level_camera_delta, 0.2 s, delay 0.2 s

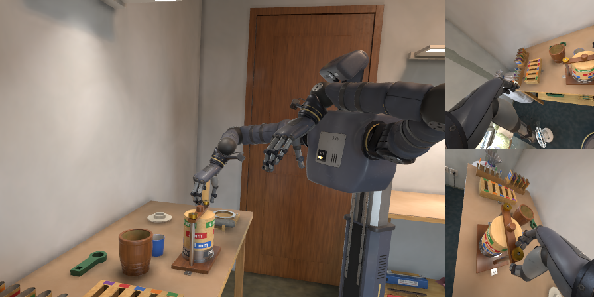R -47 338 1134, 0 100 1, -77 1 -63, 39, tips 15 19 124, 24 74 125, 7 73 125, -10 41 58, -22 40 54. L 174 145 853, 0 100 0, 91 0 42, 96, tips 15 12 123, 21 -106 124, 4 -106 125, -13 -107 122, -28 -104 102. Base. Camera 528, 1 12 99, 100 -4 0

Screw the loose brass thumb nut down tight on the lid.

R499498500499426499499t500500500i500500500m500500500r500500505l501499505 L500500499500500500500 B500500500
